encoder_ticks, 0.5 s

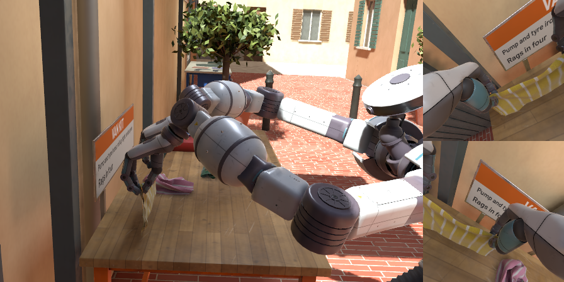R joints 141 32 -93 86 67 -72 58, 932 -81 1012, 7 -1 -100, 100 0 7, 0, tips 22 50 152, 30 69 154, 6 70 153. L joints 127 37 -72 87 59 -81 47, 933 156 1015, 7 1 -100, -100 1 -7, 0, tips 22 -51 151, 30 -71 154, 6 -70 153. Torso joints 265. Base. Camera 758 1289 1459, -1 -97 -26, -100 0 4
3655,2413,991,3025,2815,1227,2708,0,22,50,152,30,69,154,6,70,153,3499,2469,1233,3036,2718,1127,2578,0,22,-51,151,30,-71,154,6,-70,153,265,0,0,2048

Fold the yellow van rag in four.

3638,2414,987,3028,2799,1239,2716,0,24,62,148,29,59,150,6,67,152,3481,2470,1230,3038,2704,1141,2584,0,23,-63,147,30,-61,151,6,-67,152,265,0,0,2048
